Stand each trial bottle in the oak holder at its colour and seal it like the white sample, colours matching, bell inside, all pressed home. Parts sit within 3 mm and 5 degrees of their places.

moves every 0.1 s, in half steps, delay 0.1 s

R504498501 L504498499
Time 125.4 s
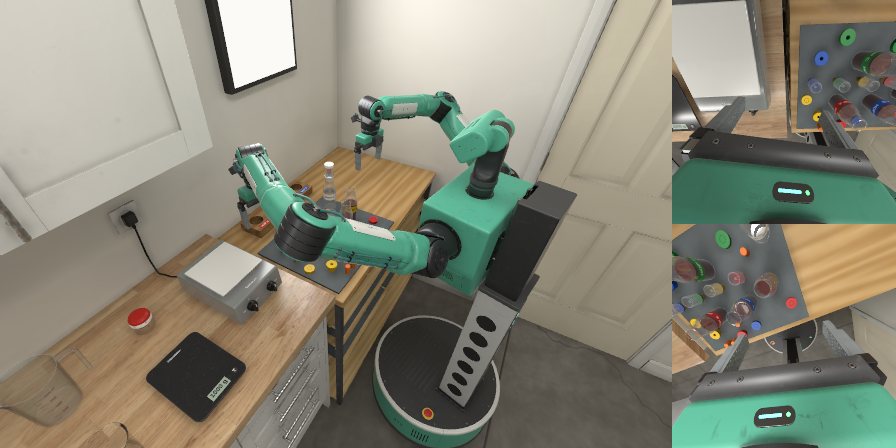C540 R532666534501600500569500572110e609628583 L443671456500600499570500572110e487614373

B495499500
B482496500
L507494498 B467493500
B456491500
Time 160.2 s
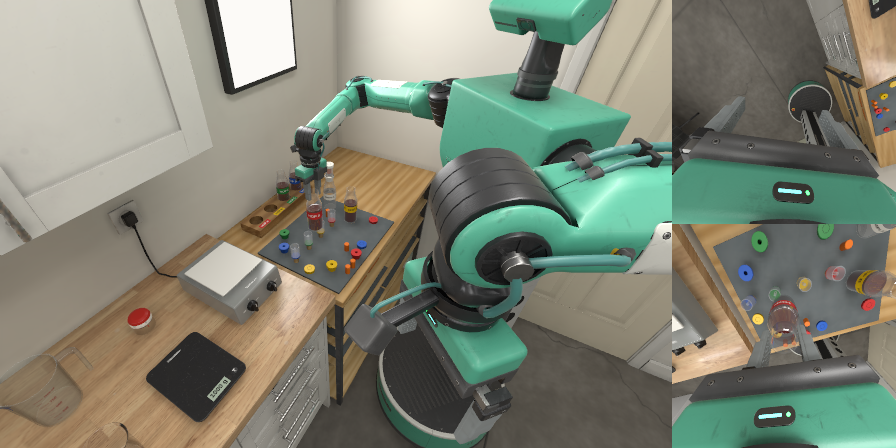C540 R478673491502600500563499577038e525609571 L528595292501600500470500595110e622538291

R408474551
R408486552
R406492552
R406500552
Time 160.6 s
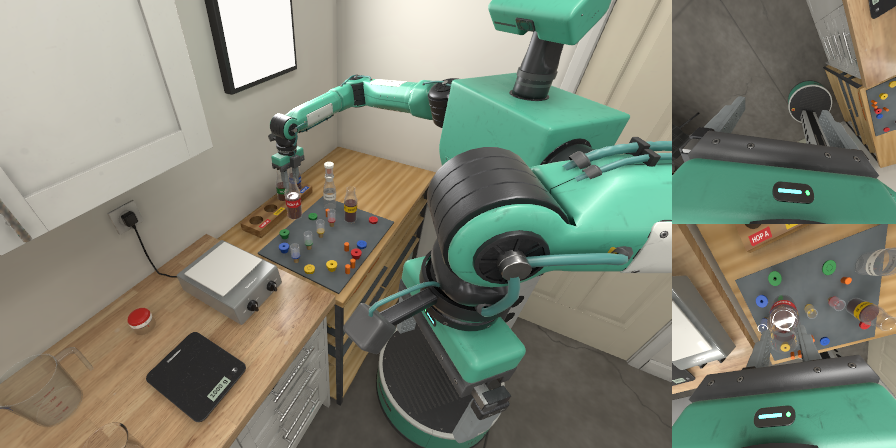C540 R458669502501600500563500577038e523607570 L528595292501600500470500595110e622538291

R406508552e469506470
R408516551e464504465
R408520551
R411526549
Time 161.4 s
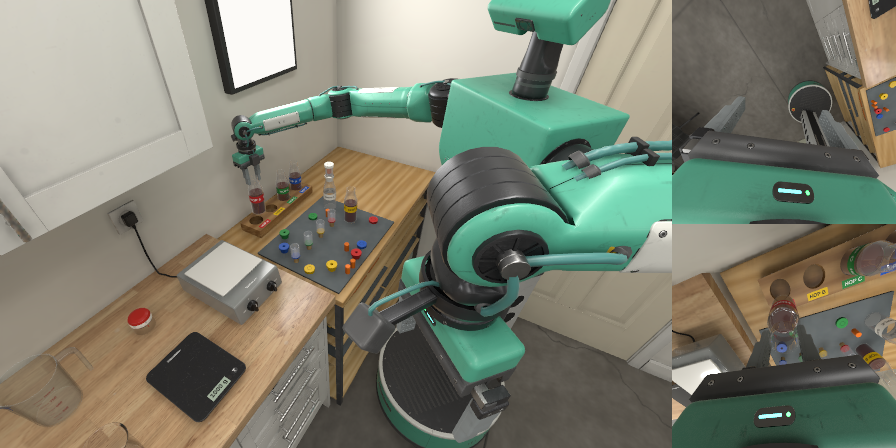C540 R418681523501600499563500577038e508612552 L528595292501600500470501595110e622538291

R482538511
R497520503
R504502501500500500500
hold
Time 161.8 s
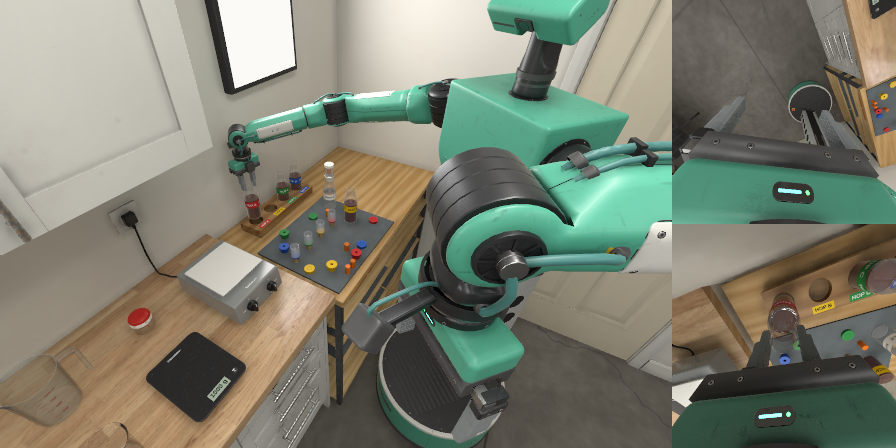C540 R413688526501600500563500577038e504616545 L528595292501600500470500595110e622538291

hold
hold
hold
R503494497
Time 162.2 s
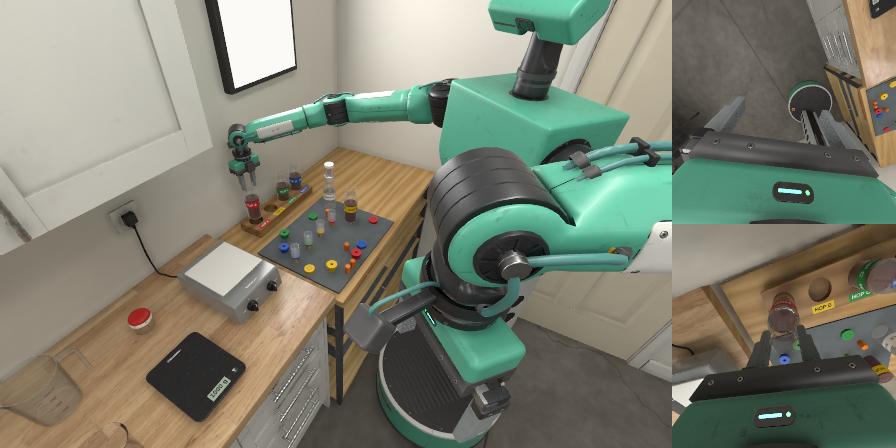C540 R413688526501600500563500577038e503616545 L528595292501600500470500595110e622538291

hold
hold
hold
R504512501
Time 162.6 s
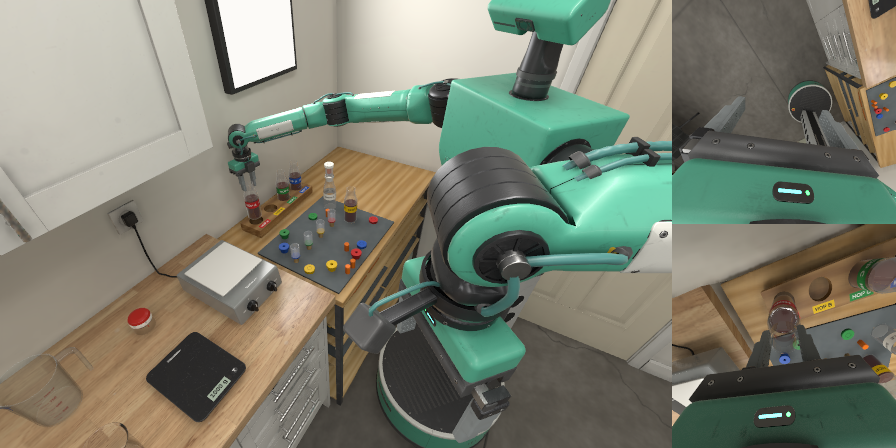C540 R413688525501600500563500577038e503616545 L528595292501600500470500595110e622538291

R504530501
R504532501
R502522501
R504518501
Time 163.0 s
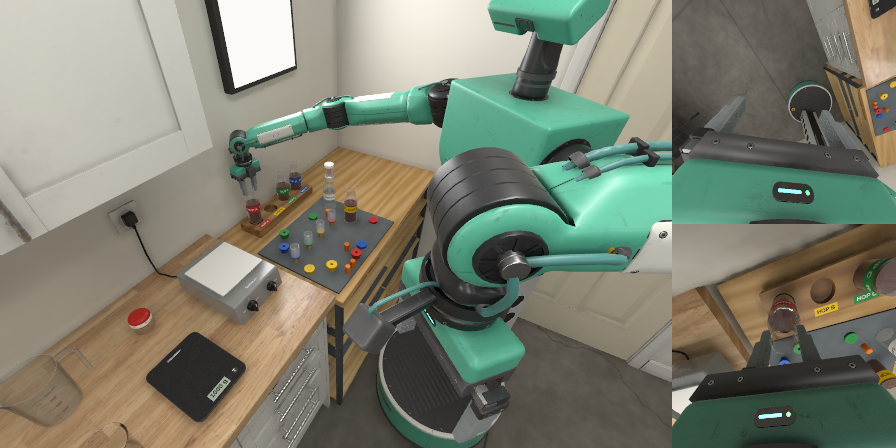C540 R413695526501600500563500577038e503619542 L528595292501600500470500595110e622538291

R504518499
R504518499
R504516499
R502506499
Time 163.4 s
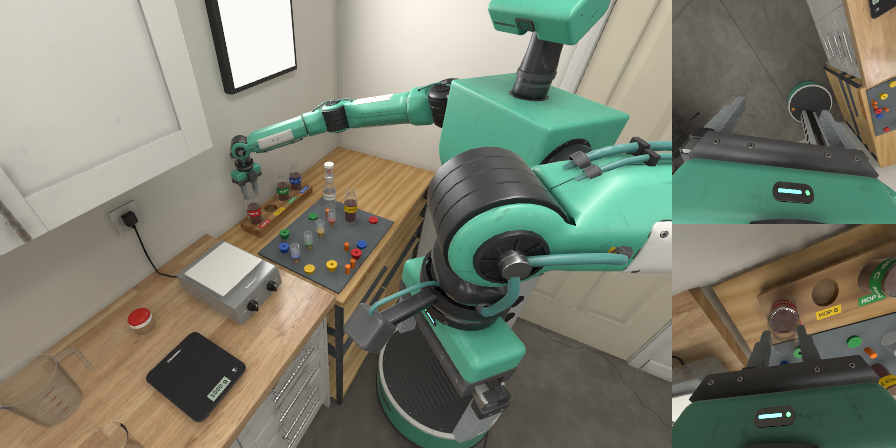C540 R413700526501600500563500577038e503620541 L528595292501600500470500595110e622538291

R502498501
hold
hold
R504500501500500500518
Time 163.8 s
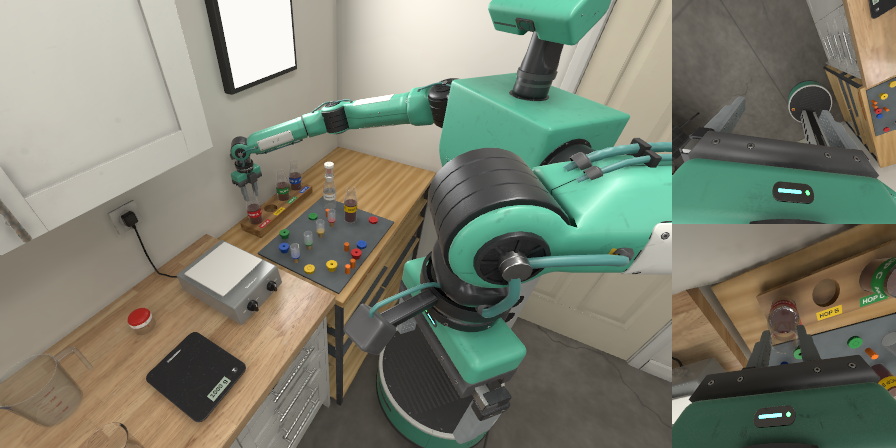C540 R413700526501600500563500577038e502621540 L528595292501600500470500595110e622538291

hold
hold
R502498499
R502484499
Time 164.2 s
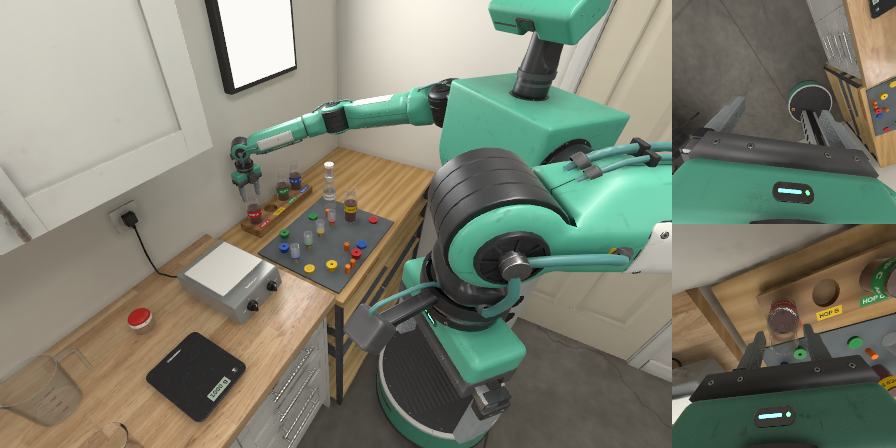C540 R413701526501600500563500577056e502621540 L528595292501600500470500595110e622538291

R502462499
R518442503
R544428505
R572432508
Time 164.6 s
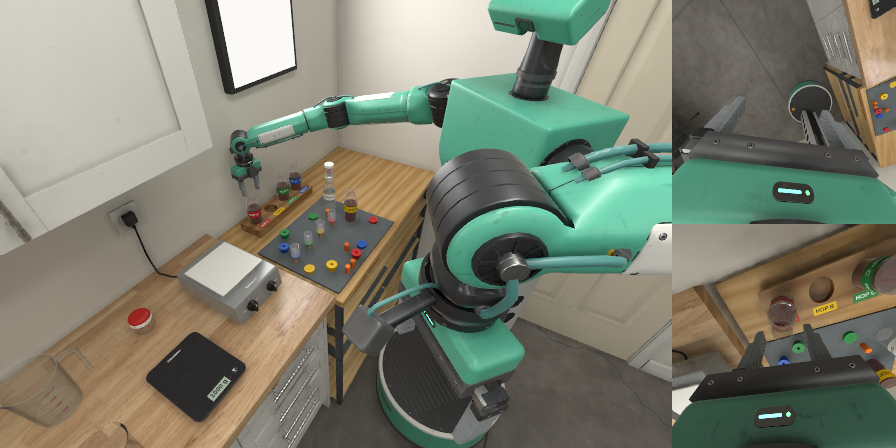C540 R415692526501600500563499577056e504618544 L528595292501600500470500595110e622538291

R595446511
R607464510
R612476509
R612482509
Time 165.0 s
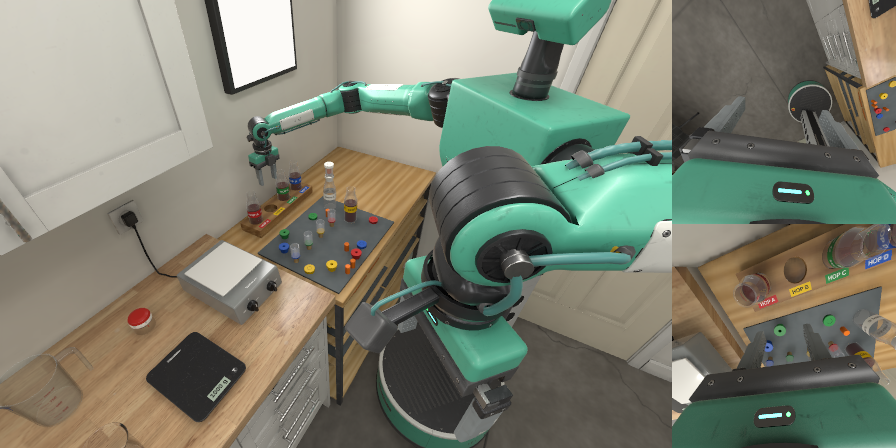C540 R436682528500600500563500577056e518611564 L528595292501600500470500595110e622538291

R614486510
R614490510500502500500
R614492510
R618494509
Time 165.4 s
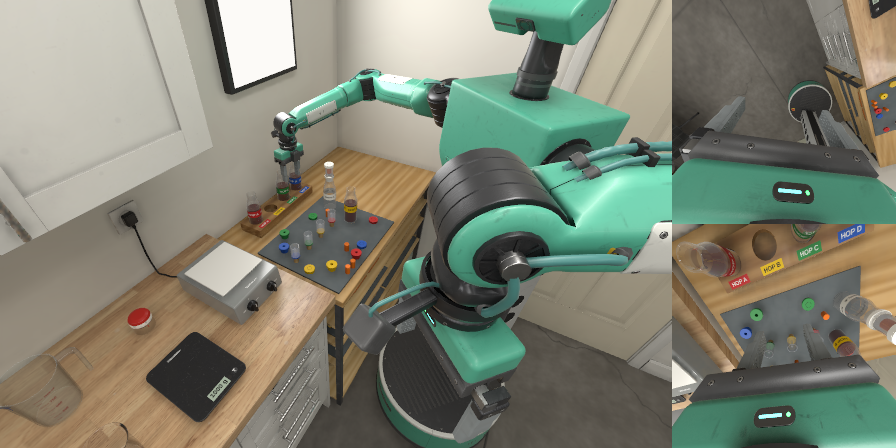C540 R459679530500600500564500577056e534604578 L528595292501600500470500595110e622538291

R616498509
R614502510
R614504510
R614508510
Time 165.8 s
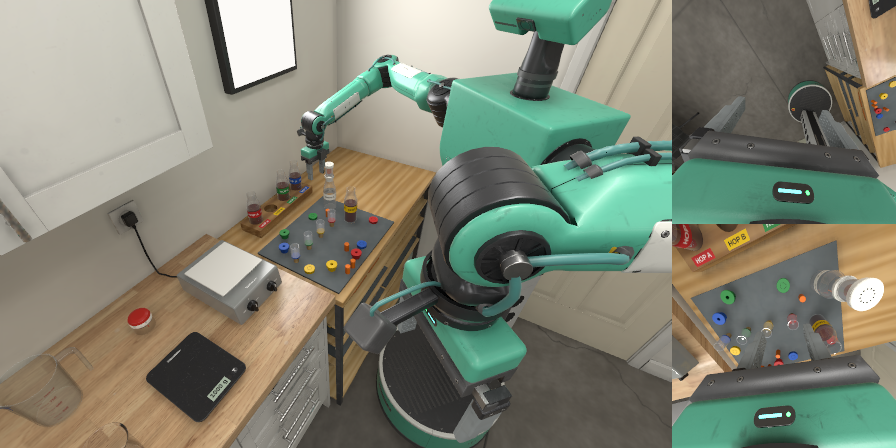C540 R487679533500600500564500577056e555592589 L528595292501600500470500595110e621538291

R614512510
R609520511e563460514
R602532509
R577538506
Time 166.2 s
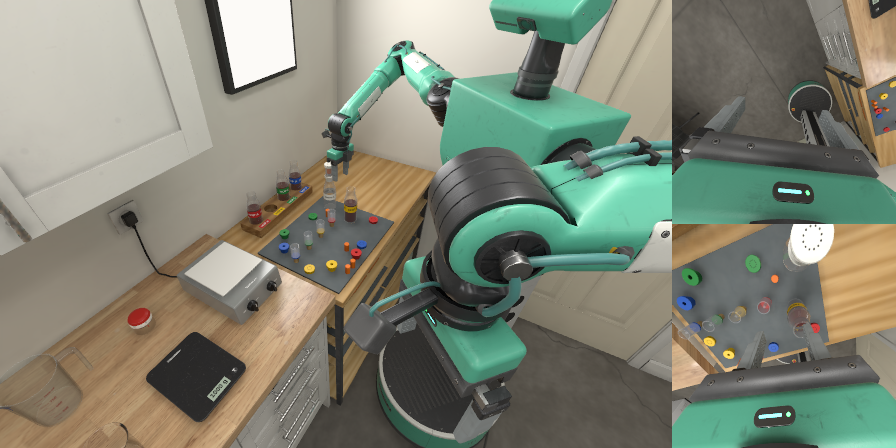C540 R510684535500600500564500577056e568583591 L528595292501600500470500595110e621538291

R548540506
R520528502
R508512500
R504502501
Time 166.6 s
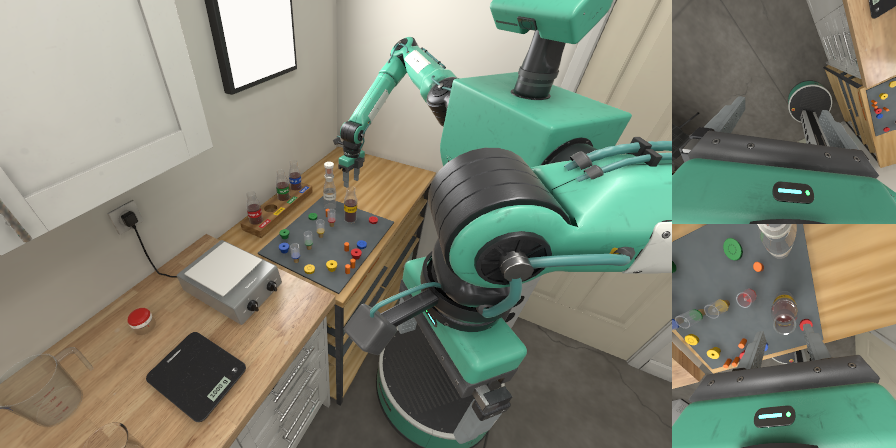C540 R516690535501600500564500577056e569582591 L528595292501600500470500595110e621538291

hold
hold
hold
hold
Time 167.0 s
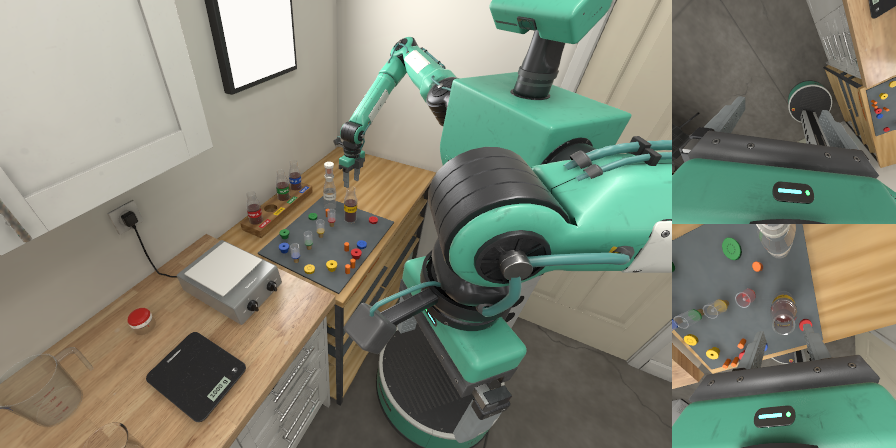C540 R517690536501600500564500577056e569581591 L528595292501600500470500595110e621538291

R499500502
hold
hold
hold
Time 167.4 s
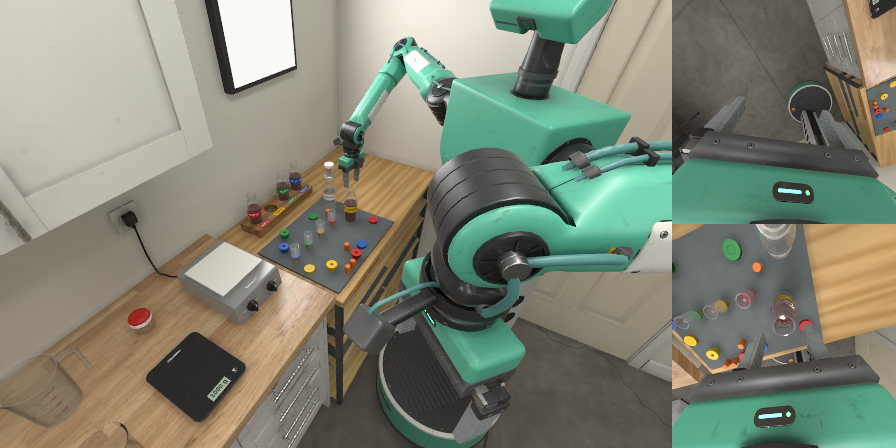C540 R516690536501600500564500577056e569582591 L528595292501600500470500595110e621538291

R502512501
R502528501500498500500
R502540501
R500544500
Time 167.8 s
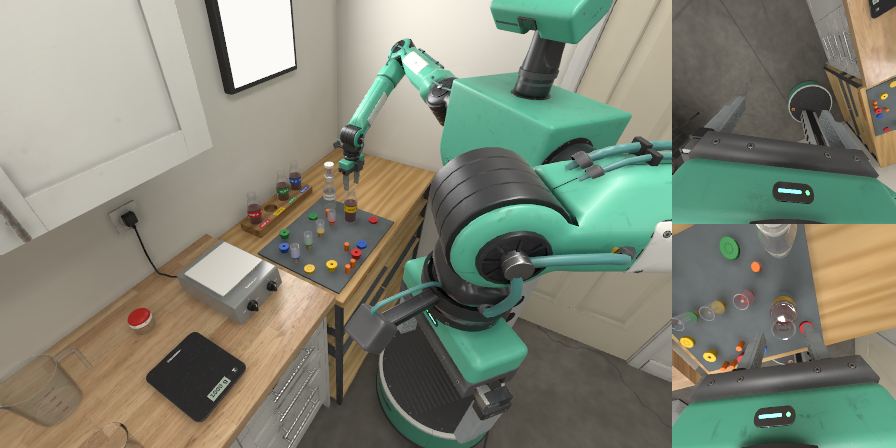C540 R516694536501600500563500577056e567583591 L528595292501600500470500595110e621538291

R502536501
R502524499
R504512499
hold
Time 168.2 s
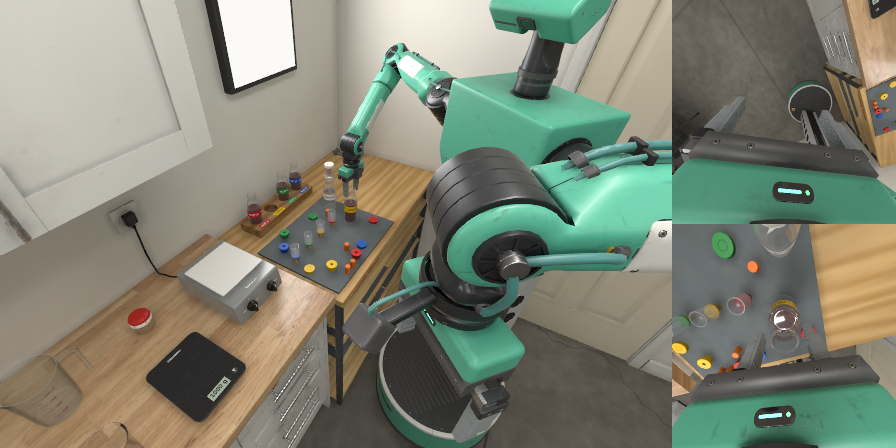C540 R516702536501600500563500577056e562586590 L528595292501600500470500595110e621538291

hold
hold
R502498501500500500460
R502498501500500500460
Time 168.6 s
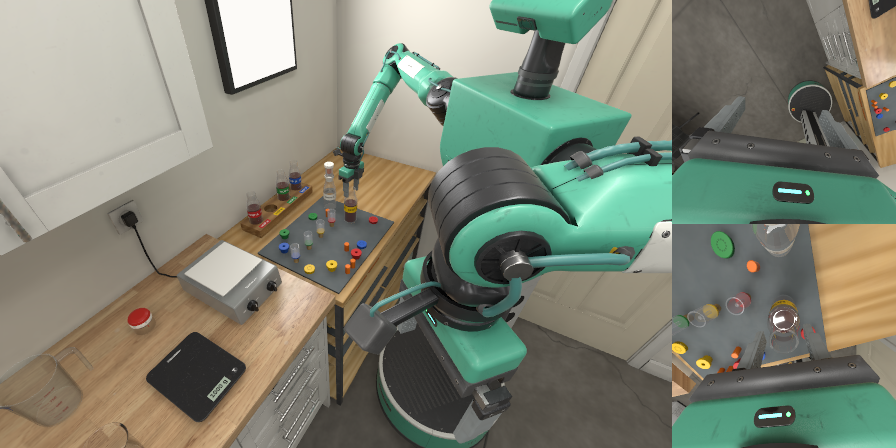C540 R516702536501600500563500577052e562587590 L528595292501600500470500595110e621538291

R502498501499500502460
hold
R500496500
R500478500500500500500
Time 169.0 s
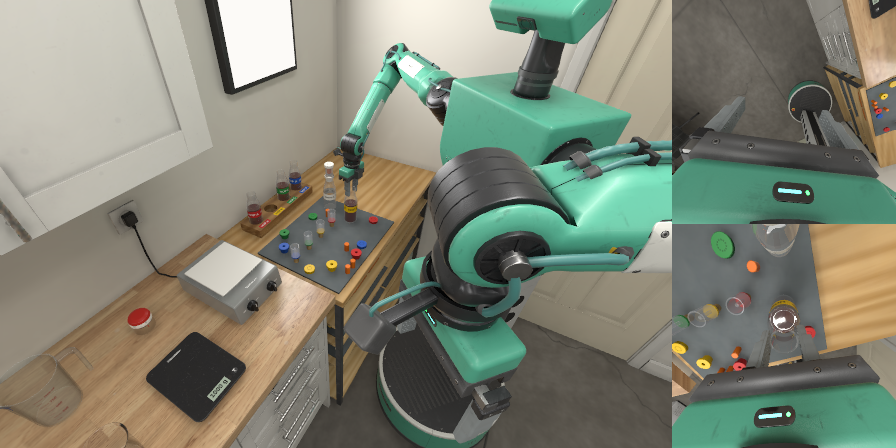C540 R517702536501600500563500577038e562586590 L528595292501600500470500595110e621538291

R499454498
R493428496
R484410491
R467406486
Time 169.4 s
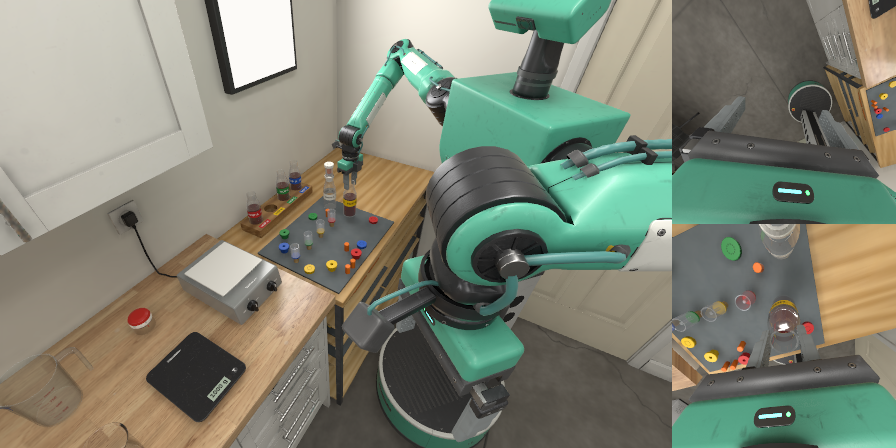C540 R515691535501600500563500577038e566583591 L528595292501600500470501595110e621538291

R449414481
R429428479
R416444482
R406458485
